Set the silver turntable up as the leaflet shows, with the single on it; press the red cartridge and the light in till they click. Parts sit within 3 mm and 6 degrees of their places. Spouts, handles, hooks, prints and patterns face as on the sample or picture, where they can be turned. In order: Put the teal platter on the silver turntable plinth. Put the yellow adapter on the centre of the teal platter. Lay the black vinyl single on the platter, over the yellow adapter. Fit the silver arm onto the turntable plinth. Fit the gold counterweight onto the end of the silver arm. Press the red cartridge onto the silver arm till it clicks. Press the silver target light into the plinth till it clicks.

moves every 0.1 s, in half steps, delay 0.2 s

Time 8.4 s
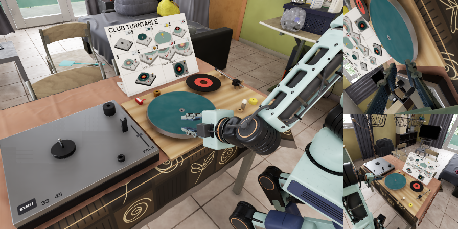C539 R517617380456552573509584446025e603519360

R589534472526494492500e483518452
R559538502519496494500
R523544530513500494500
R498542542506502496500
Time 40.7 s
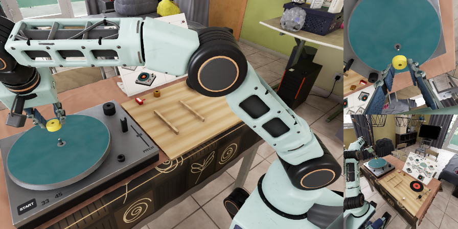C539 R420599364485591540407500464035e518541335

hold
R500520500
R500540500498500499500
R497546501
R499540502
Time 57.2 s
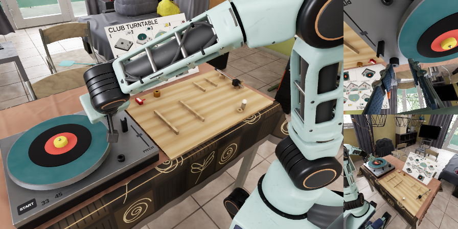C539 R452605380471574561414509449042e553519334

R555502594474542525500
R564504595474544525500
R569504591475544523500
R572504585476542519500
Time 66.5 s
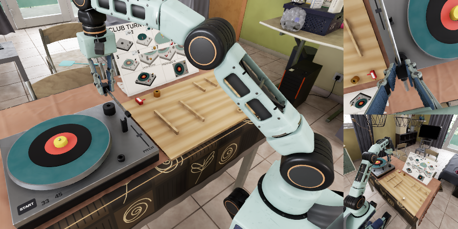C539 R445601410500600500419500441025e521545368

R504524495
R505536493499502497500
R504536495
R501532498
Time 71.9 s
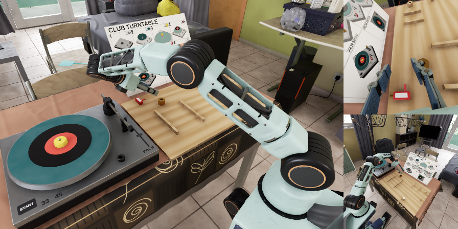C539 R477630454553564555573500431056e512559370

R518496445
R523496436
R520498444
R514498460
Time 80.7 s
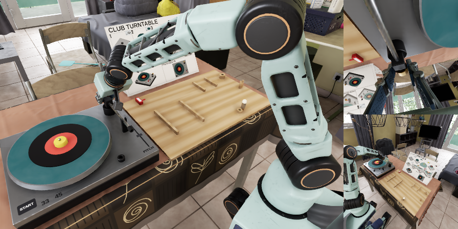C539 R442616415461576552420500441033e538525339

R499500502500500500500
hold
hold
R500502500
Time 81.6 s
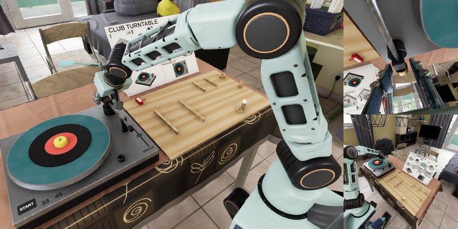C539 R441616415461576552420500440048e538525340

R497500503500500500460
R500498500500500500460
R500500500500500500468
hold
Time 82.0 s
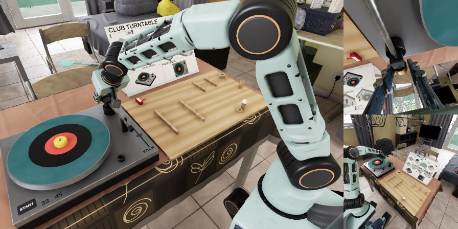C539 R440616417462577551420500440031e536526341

hold
hold
hold
hold
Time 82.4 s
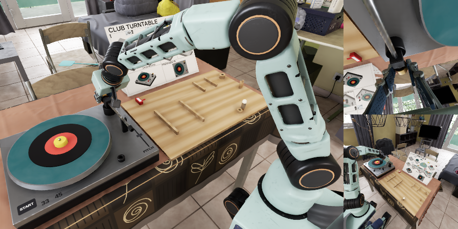C539 R440616417462577551420500440031e536526341

R505500493
R508500488
R508500488
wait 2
R509500486
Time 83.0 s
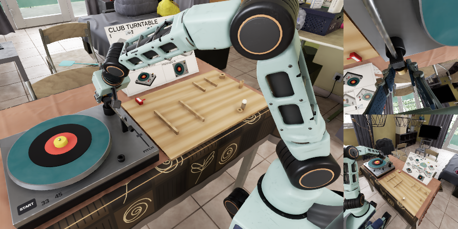C539 R440616417461576552420500440031e537526341

R512500485
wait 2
R507500492
R503500497499500497517
hold
R500498500
hold
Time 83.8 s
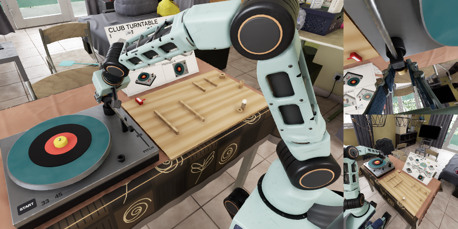C539 R440616417462577552420500440034e537526341

hold
hold
R509486486
R519470477499500497492
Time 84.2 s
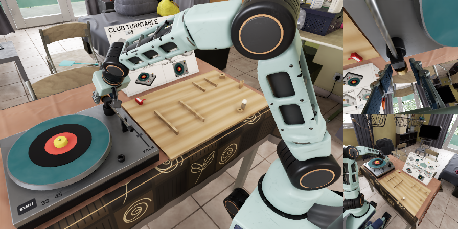C539 R440616417462577552420500440048e537526341

R533452486492500493500
R542448509485500488500
R543458539478500484500
R538478560473500480500
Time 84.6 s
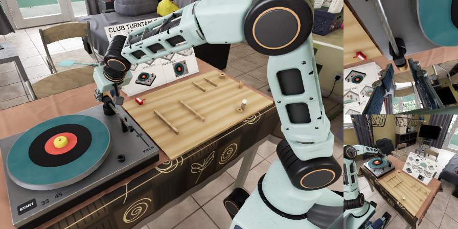C539 R444610414464579550420501440040e542523341

R534498572469500478500
R534510572469498478500
R533516569471498479500
R532524571473500480500
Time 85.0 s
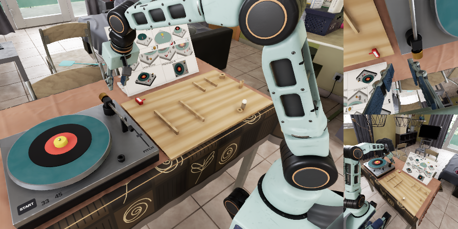C539 R453605425476591534420501440040e541525352

R536536572473502480500
R533548567473500480500
R527558556478500484500
R519562541485500488500
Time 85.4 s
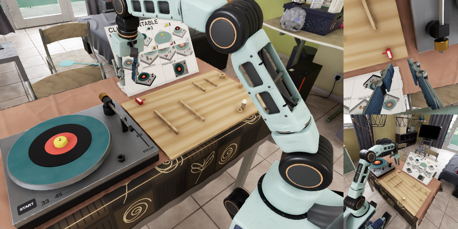C539 R460610440491599513420500440040e531538371

R510554520493500495500
R502546507498500499500
R500524500
hold
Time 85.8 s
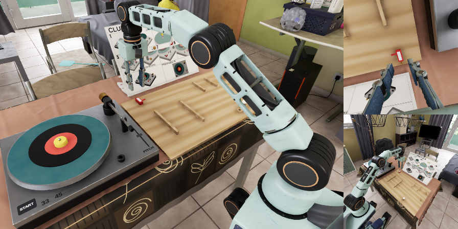C539 R464622449500600500420500439040e526554385

R500500500
hold
R500504500
R500520500
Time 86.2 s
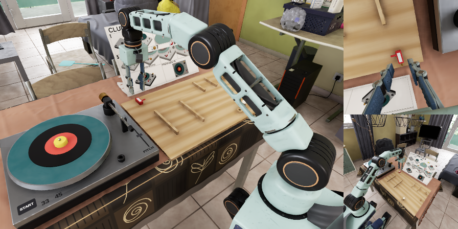C539 R465625449499600500420500439040e526554385

R500538500
R499548502
R499548502
R500538500
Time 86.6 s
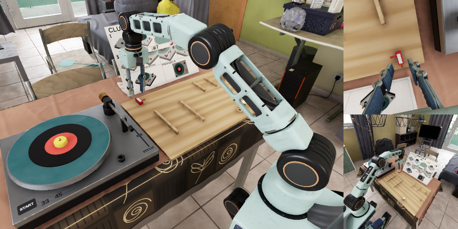C539 R465630449499600500420500439040e525554385

R500524500
R500512500
hold
hold
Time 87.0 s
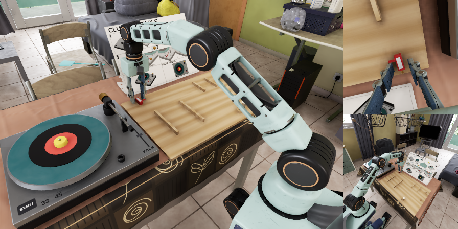C539 R464638449500600500420500439040e524555385

R500498500500500500460
hold
R500500500
hold
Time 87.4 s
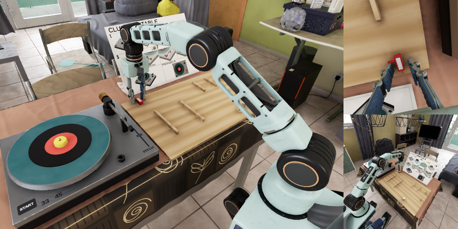C539 R464638449499600500420500439039e524555385

hold
hold
hold
hold
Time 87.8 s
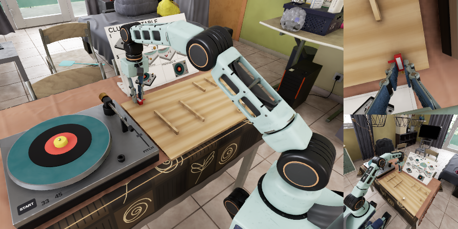C539 R464638449499600500420500439017e524555385

R500482500
R501462498
R501436490
R505426474
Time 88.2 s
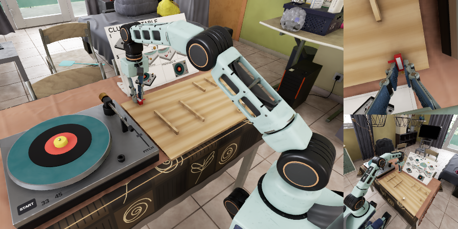C539 R464636449499600500420500439017e525554385

R509434446
R514452420
R517462404
R518470402499500497500
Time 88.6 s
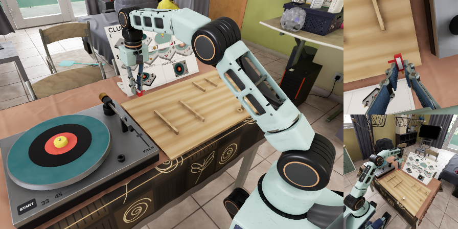C539 R466622441499600501420500439017e530543376

R517474400
R514476401
R517476400
R517476400
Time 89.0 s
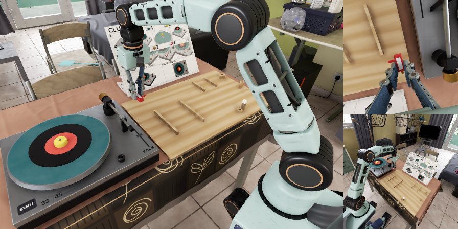C539 R469616422500600501420500440017e536532365

R518476402
R516476402498502499500
R516478402
R516480402496500499500
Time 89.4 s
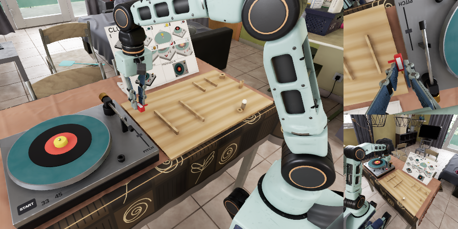C539 R473611400500600501420500439017e546523353

R517482398
R515488404
R512508419
R506528443
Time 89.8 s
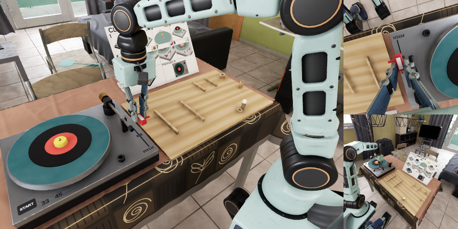C539 R477606379500600500420500440017e556518345

R500540470
R498540495
R496526505
hold
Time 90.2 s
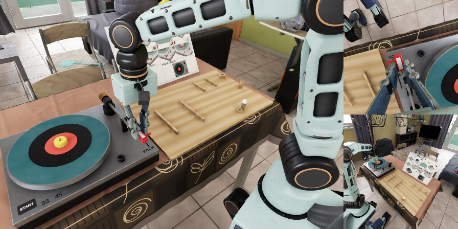C539 R478612365500600500420500440017e559517342

R500500500
hold
hold
hold
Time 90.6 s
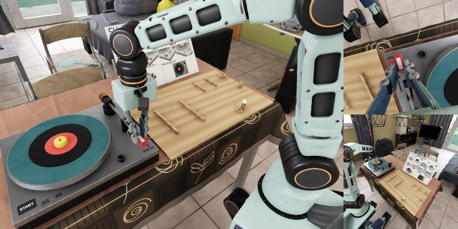C539 R478614366500600500420500440017e558517342

R492498510
R487496519
R486498521500502500500
R488498517
R488498515
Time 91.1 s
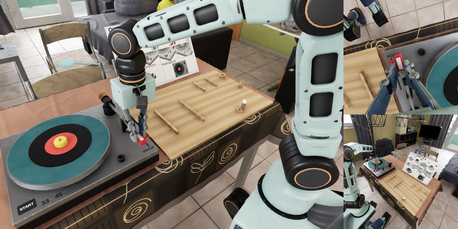C539 R477614368500600499420500440017e557517343

R492500512
hold
hold
hold
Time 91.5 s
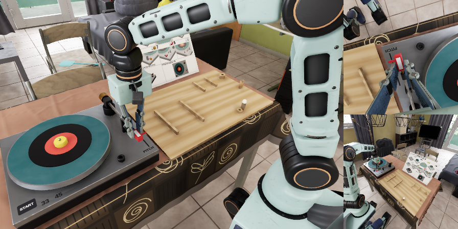C539 R474613371500600499420500441017e554518344

R496500505
R494500511
R491500514
R493500513
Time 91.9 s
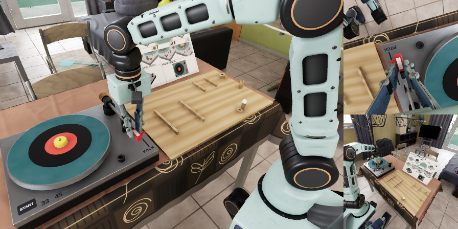C539 R473614372500600500420500441017e554519344

R495500509
R495500509
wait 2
R498500506
R499500502502500501517
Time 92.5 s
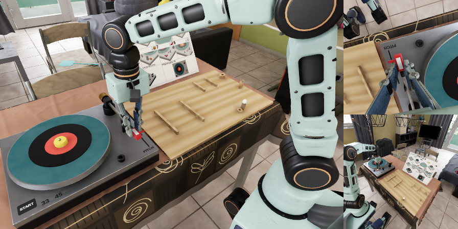C539 R473613372501600499420500440017e552519345

hold
hold
hold
hold
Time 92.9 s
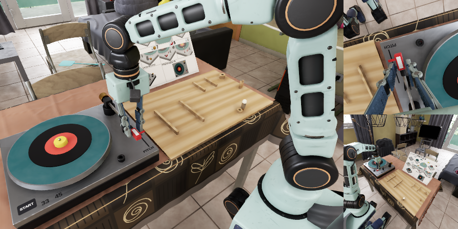C539 R473613373501600500420500440034e552519345

hold
hold
hold
R501500498
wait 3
